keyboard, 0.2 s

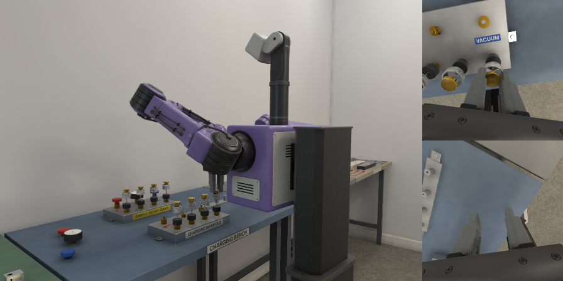R 257 224 1502, 0 100 0, 100 0 -9, 38. L 21 268 1209, 0 100 0, 87 0 49, 23. Base. Camera 405, 0 6 100, 100 0 0

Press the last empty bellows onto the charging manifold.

L> d1 f6 x22
